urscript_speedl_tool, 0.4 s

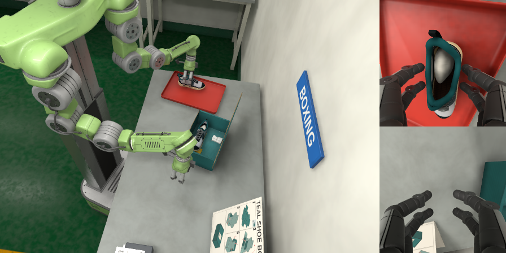R 37 1044 511, 0 100 0, 38 0 92, 36, tips 18 -26 147, 18 26 147, -18 26 147, -18 -26 147. L 71 1175 1222, -5 96 -26, 16 26 95, 64, tips 18 40 147, 18 -40 147, -18 -40 147, -18 40 147. Base. Camera 2014, 6 80 59, 100 -7 0

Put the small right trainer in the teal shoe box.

speedl(in_tool([0.000, 0.000, 0.000, 0.00, 0.00, 0.00]), a=5) # right
rq_move(182) # right
set_thumb([0.000, 0.000, 0.000]) # right
set_index([0.000, 0.000, 0.000]) # right
set_middle([0.000, 0.000, 0.000]) # right
set_ring([0.000, 0.000, 0.000]) # right
speedl(in_tool([0.000, 0.000, 0.000, 0.00, 0.00, 0.00]), a=5) # left
rq_move(189) # left
set_thumb([0.000, -0.035, 0.000]) # left
set_index([0.000, 0.032, 0.000]) # left
set_middle([0.000, 0.037, 0.000]) # left
set_ring([0.000, -0.037, 0.000]) # left
set_base([0.000, 0.000, 0.000])
